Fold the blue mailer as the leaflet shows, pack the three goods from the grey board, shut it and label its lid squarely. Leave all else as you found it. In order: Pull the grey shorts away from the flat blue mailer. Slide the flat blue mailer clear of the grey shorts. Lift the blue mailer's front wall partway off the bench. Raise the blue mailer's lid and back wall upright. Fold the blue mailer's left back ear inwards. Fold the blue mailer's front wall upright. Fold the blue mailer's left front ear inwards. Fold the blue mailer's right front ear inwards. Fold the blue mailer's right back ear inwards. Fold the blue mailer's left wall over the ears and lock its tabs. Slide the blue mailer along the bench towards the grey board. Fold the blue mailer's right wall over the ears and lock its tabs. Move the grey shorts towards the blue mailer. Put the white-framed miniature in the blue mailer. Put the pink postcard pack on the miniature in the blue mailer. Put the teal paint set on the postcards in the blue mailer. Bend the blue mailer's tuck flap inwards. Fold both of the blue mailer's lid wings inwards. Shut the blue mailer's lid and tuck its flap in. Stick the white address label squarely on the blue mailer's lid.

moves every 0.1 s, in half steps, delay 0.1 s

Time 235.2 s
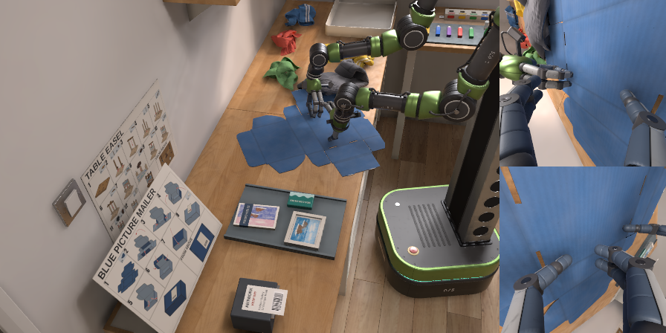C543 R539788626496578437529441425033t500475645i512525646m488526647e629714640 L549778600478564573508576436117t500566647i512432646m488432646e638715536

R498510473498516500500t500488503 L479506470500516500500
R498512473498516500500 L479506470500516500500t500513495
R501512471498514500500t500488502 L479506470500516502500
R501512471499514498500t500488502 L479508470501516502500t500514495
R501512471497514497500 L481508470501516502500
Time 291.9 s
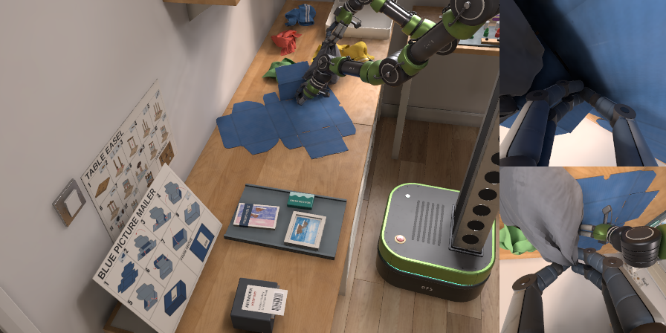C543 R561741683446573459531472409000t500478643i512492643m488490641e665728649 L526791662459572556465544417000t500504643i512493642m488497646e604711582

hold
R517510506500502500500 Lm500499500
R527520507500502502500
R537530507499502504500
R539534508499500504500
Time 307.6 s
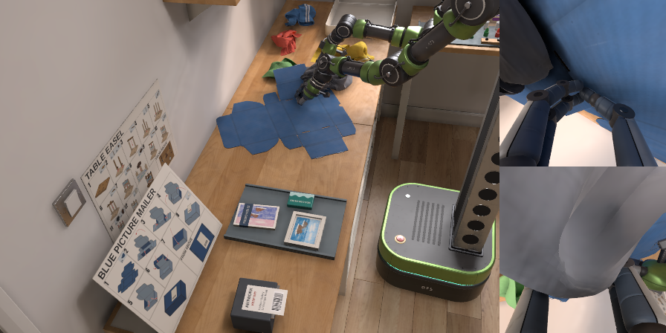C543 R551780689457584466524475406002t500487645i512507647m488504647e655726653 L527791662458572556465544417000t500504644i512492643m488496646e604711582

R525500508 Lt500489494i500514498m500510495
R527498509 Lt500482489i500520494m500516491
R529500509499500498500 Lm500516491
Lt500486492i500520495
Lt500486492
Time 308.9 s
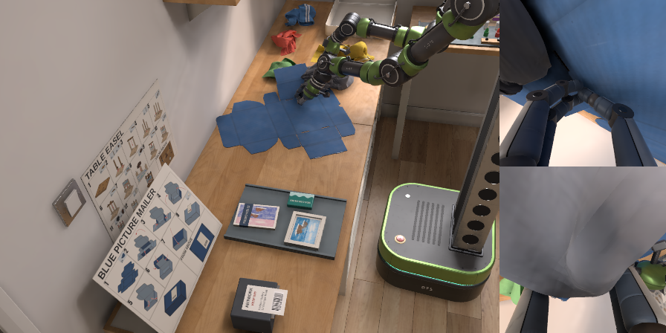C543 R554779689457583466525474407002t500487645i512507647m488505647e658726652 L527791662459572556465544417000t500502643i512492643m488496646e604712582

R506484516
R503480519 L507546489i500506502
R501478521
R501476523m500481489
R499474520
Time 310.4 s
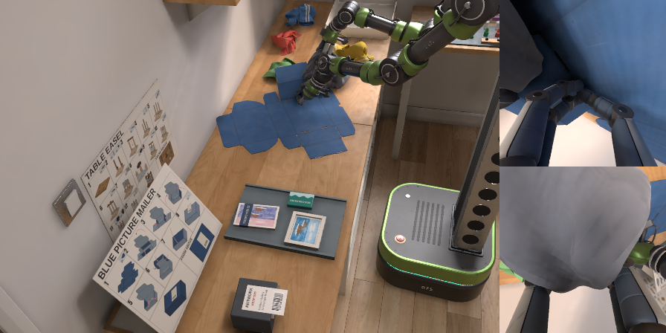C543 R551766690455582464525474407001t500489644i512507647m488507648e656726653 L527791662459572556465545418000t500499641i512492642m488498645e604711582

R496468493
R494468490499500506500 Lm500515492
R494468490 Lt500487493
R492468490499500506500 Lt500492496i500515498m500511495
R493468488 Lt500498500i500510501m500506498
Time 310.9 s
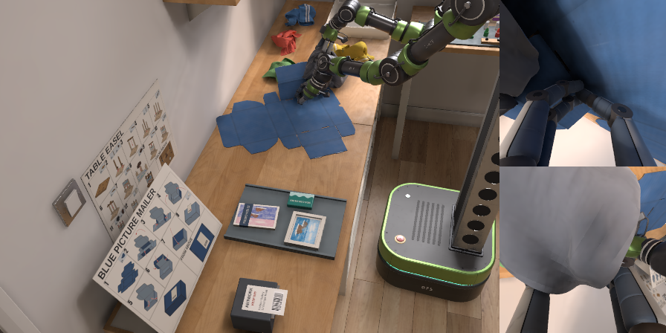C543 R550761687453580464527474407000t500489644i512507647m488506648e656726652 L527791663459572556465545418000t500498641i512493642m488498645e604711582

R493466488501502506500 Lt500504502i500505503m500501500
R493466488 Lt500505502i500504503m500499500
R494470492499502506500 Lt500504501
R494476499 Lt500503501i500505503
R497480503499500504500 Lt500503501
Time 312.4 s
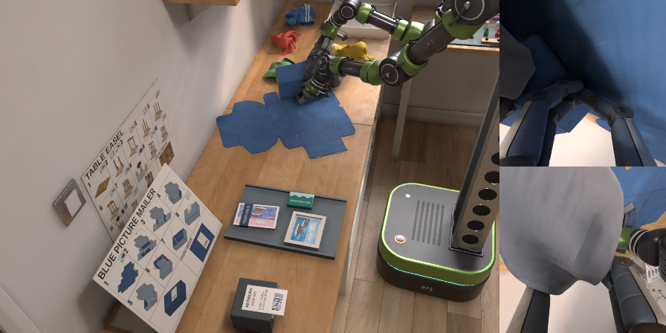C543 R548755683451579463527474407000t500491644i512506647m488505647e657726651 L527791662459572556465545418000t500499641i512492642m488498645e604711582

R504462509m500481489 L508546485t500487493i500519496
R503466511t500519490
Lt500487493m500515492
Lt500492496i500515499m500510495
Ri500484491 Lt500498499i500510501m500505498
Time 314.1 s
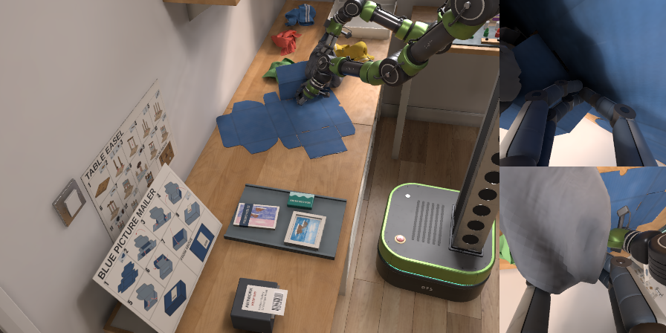C543 R553753683449578463527474407000t500491644i512503646m488504647e660727650 L527791662459572556465545418000t500504643i512491643m488497646e604711582

R533496518501502506500 Lt500491495i500514499m500508495
R533494518501502506500t500520489 Lt500483490i500520496m500515492
R533494516501502506500 Lt500484491i500521495m500515492
R533494516i500485492m500481490 Li500521495
R535496517501502504500t500522488 Lt500488493
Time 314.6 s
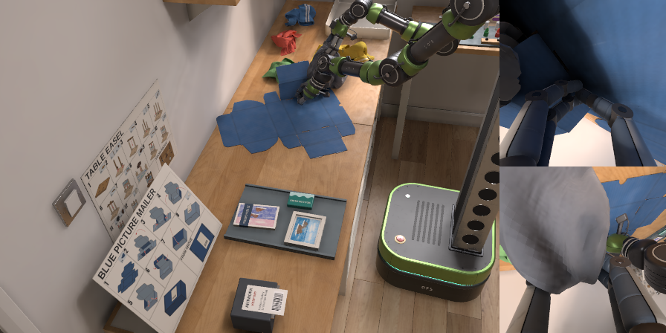C543 R558756684447576463528474407000t500489645i512501645m488502646e665728648 L527791663459572557465545418000t500498640i512491643m488498645e604711582

R534494519501502504500
R533494516501500504500t500523487i500486492 Lt500488494m500516493
R535494517501500504500t500524487i500486492m500483490 Lt500490494i500520495m500513493
Lt500496498i500517498m500509496
R521488515i500486492 Lt500502501i500513500m500504499
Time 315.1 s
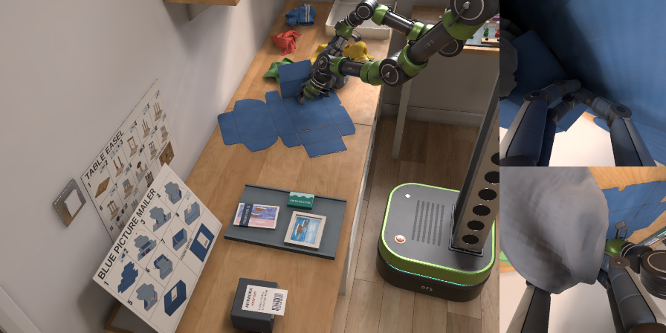C543 R563758685445574462528474408000t500488646i512500645m488501646e670728646 L527791663460572557465545418000t500497640i512488644m488498645e604712582

Lt500507503i500510501m500499501
Lt500506502i500514499
hold
Ri500486492 Lt500498499i500523495m500506497
Lt500490494i500530491m500512493
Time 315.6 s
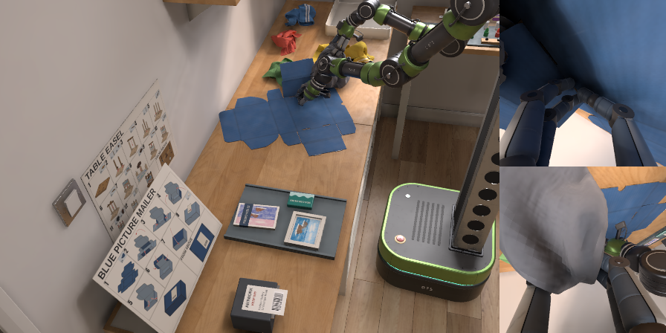C543 R564757686445574462529474408000t500488646i512500645m488501646e671728645 L527792662460571558464546419000t500501641i512480648m488497647e604712581

Lt500485491i500534489m500516491
hold
Lt500488493i500533489
R504486509502502500500 Lt500489494
R496478507502504499500 Lm500515492
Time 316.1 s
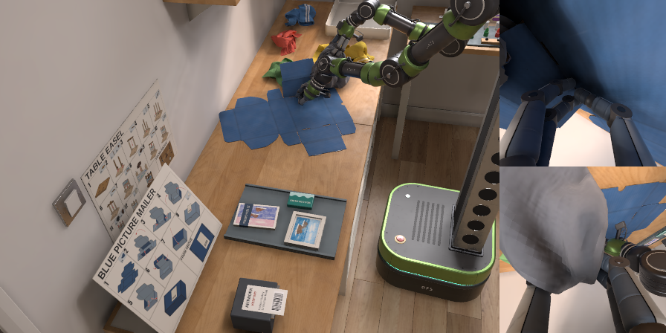C543 R564757686445574462528474408000t500488646i512500645m488501646e671728645 L528792663460571558464546419000t500496639i512481647m488498645e604712581

R488468505501508496500 Lt500489494
R482462506501508496500
R478460505501508496500 Lt500494496i500528491m500512494
R474458506503506497500 Lt500500499i500523494m500507497
R472460505503504497500 Lt500506502i500518497m500502499
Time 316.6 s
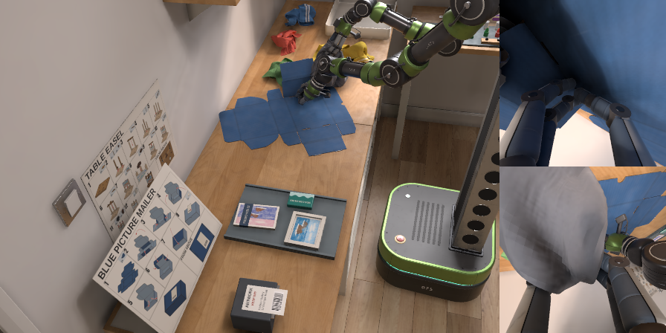C543 R561754685446576464524474407000t500488646i512500645m488501646e668728647 L528792663460571558464546419000t500497640i512481647m488498645e604712581

R470458505 Lt500507503i500516498m500499500
R470458505502502499500 Lt500506503i500517498m500499501
R468458504502502499500 Lt500503502i500523496m500501500
R468458503 Lt500496498i500531491m500509496
R472456503502502500500 Lt500489494i500538487m500515492
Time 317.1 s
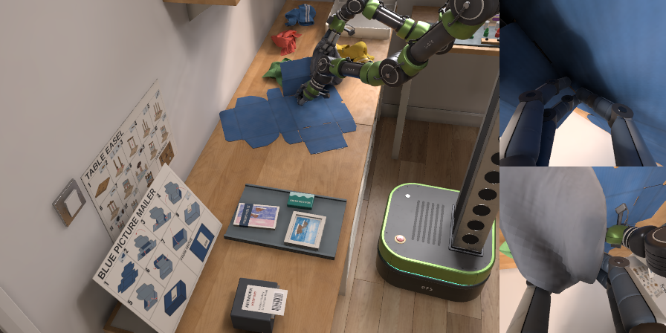C543 R554750685448578466522473406000t500488646i512500645m488501646e661727650 L527792663460571558464546419000t500499641i512474650m488497646e604712582

R479458503 Lt500487492i500540486m500516491
R488446507 Lt500488493
R494446509m500483490 Lt500489494
R498446510 Lm500515492
R498450508
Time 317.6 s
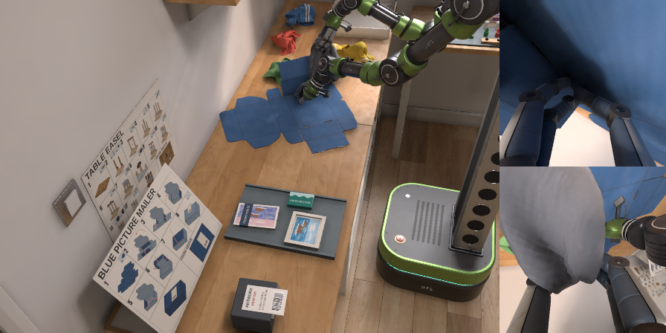C543 R552746685449579465521473406000t500488646i512500645m488501646e657726652 L526791663459570559465547419000t500496640i512474650m488498645e604712581

R498450510
R498450510t500525486
R498452510i500486492 Lt500494496i500537488m500512494
R498452510 Lt500500499i500532491m500507497
Rm500481489 Lt500506503i500527494m500502500
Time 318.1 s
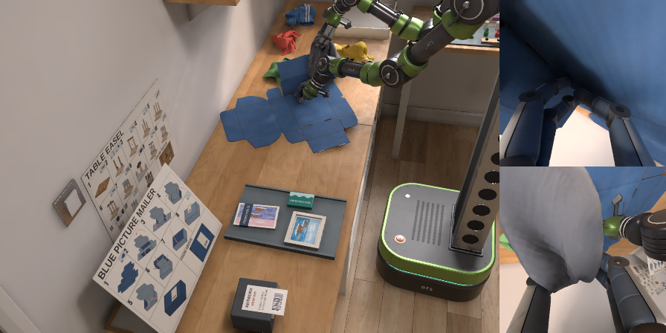C543 R551743685449579465521473406000t500488646i512500645m488502647e655726652 L526791663459570559465548419000t500496640i512473651m488498645e604712581

R495476505 Lt500508504i500525495m500499501
R495480505503500505500 Lt500505503i500528494m500501500
Lt500497499i500536490m500508496
Lt500490494i500542486m500515492
Lt500489493i500544485m500516491
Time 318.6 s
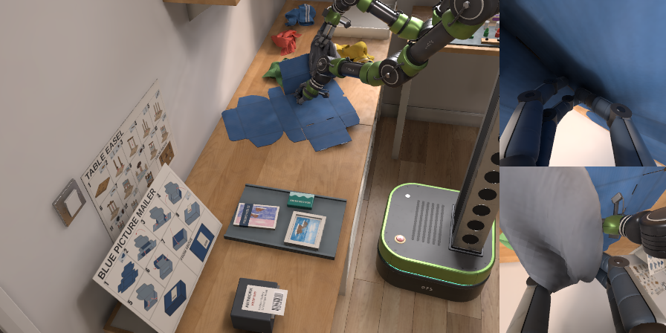C543 R551742685450579466522473406000t500488646i512500645m488502647e655725653 L526791663459570559465547419000t500497640i512470651m488497646e604712581

Lt500489493m500516491
hold
Lt500490494
hold
R499482506
R499494506503500505500
R498506508503498505500
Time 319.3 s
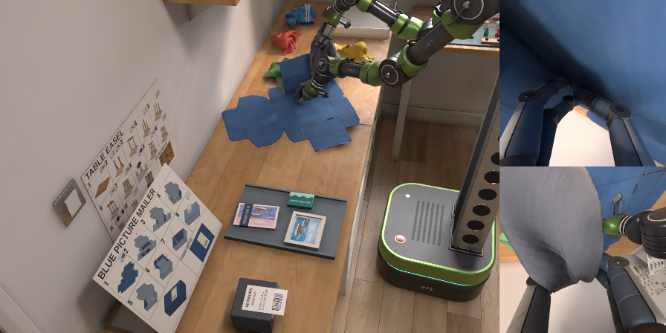C543 R551743685450579466522473406000t500488646i512500645m488502647e655725653 L526791663459570559465548419000t500495639i512471651m488498645e604712581

R496514507 Lt500497498i500538488m500510495
R496520507501496504500 Lt500502501i500532491m500505498
R497524503501496504500 Lt500508504i500527494m500500501
R498530501501496502500 Lt500504502i500529493m500503499
R500536502 Lt500496498i500536489m500510495
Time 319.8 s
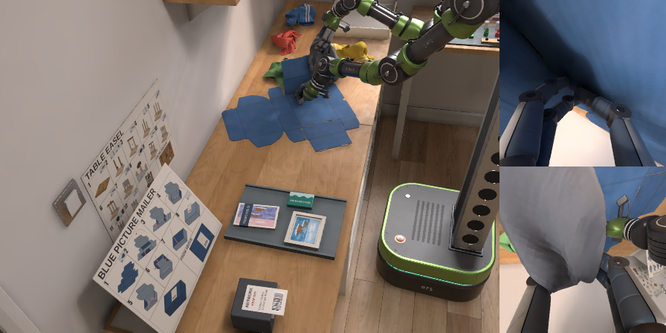C543 R550748687449578465524474407000t500489646i512500645m488502647e656726652 L526792663458570558465546419000t500496640i512471652m488497646e604711582

R498540501500496500500 L509532480t500490493i500543484m500516491
R500542502500496500500 L509530482
R498534501 L508520483490500500500t500489494m500515492
R500522500 L505508487494500501500t500490495
L503494486498500501500
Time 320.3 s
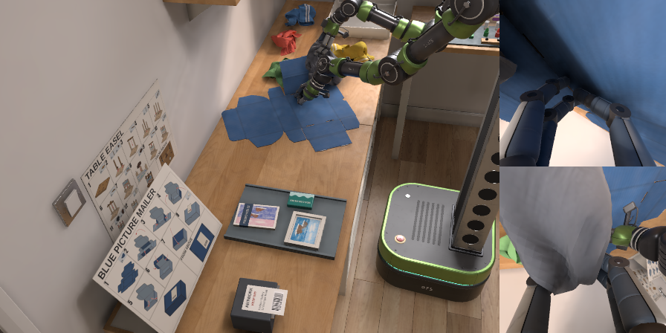C543 R550755687449578464527474407000t500489646i512500645m488502647e657726652 L527792664458570558465546418000t500495639i512474652m488498645e604711583

L501482486500500500500i500535486
R502490499 L504474476t500491494i500522490
L508460459t500491494i500519491
L517450438500500502500t500494497i500512495m500511495
L528448420t500499499i500508497m500506497
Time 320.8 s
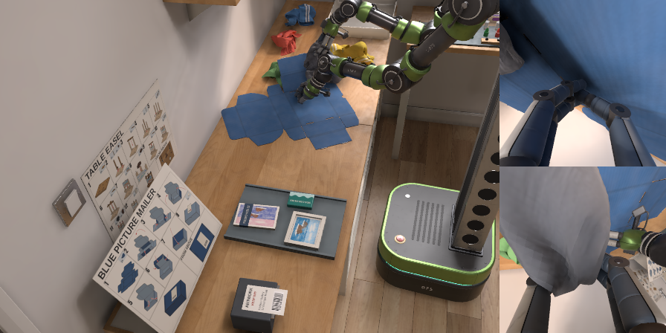C543 R550755688450578464527474407000t500489646i512500645m488502647e657726652 L527787659459570558466547419000t500496640i512496646m488499645e607715577

L535450410t500505502i500503499m500501500
L539452402t500508503i500500499m500498501
L539454400i500501500
L540456399
L541456401t500506502i500501499m500498500
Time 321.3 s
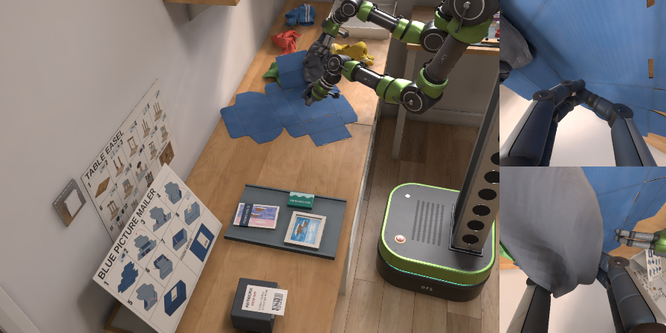C543 R550755687450578464527474407000t500489646i512500645m488502647e658726652 L534777641458570558465546418000t500499641i512495647m488498646e619724560

L541454401i500501499
L534462420t500506502
L521476449m500497501
hold
Lt500506503
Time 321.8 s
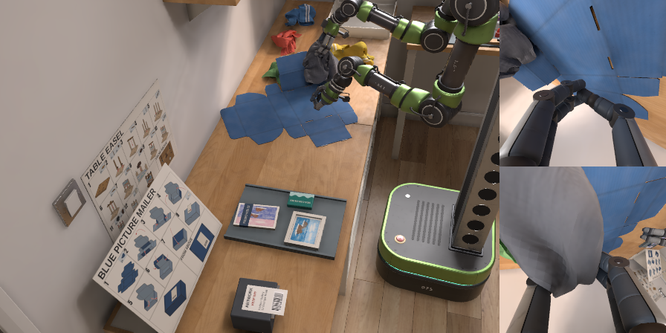C543 R550755687450578464527474407000t500489646i512500645m488502647e658726652 L540770625458570558465547419000t500500640i512496646m488499646e630728546

Lm500496502
L502500499
Lt500507502
Lm500496501
L503500497
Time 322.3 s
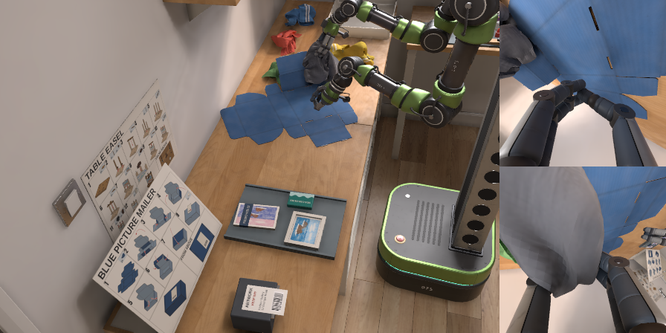C543 R550755687450578464527474407000t500489646i512500645m488502647e658726652 L540770625458570558465546419000t500501640i512496646m488498646e630728546

hold
hold
Lt500493497i500506497m500507497
Lt500484491i500513493m500514492
Lt500482490i500515492m500516491
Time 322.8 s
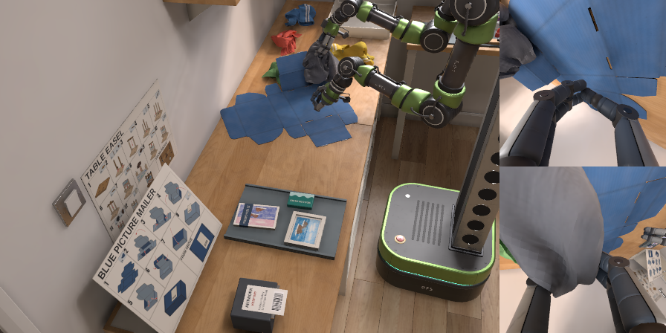C543 R550755687450578464527474407000t500489646i512500645m488502647e658726652 L540770625458570558465546419000t500504641i512497645m488497646e630728545

Lt500491496i500509496m500509496
R501498494 L501498494t500499500i500503499m500503499
R502500482500502500500 L501498478t500505502i500498501m500498501
R504504468 L500496459t500505502i500497501m500497501
R504506458500504500500 L500494442t500504502m500498501
R502514451500506500500 L499492436
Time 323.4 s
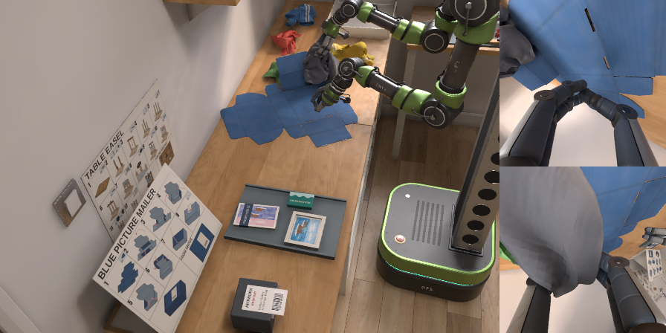C543 R550756685449578464526474407000t500489646i512500645m488502647e658726651 L540770622458570558465546419000t500504641i512497646m488497646e632728544

R502514451500506500500 L501494436
R504514450500506500500 L501494438t500501501
R507506446500506500500 L501496438t500492496i500507497m500507497
R512502441500506500500 L503498439t500484491i500514493m500514492
R515500438500506500500 L503498439t500482490i500515492m500516492
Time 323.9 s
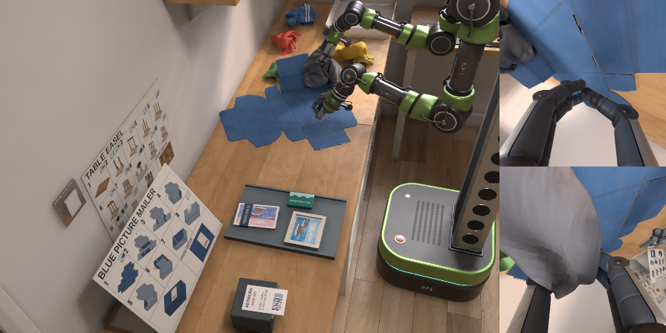C543 R550758676448579466522474406000t500489646i512500645m488502647e662727647 L540769610458570558465547419000t500505642i512496646m488496646e637728539

R518500436500506500500 L505500439t500490495i500509495m500509495
R518500436500508500500 L503498439t500498500i500503499m500503499
R518500436 L505500439t500504502i500498501m500498501
R518500436500506500500 L503498439t500505502i500498501m500498501
R518500436500506500500 L505500439i500498501
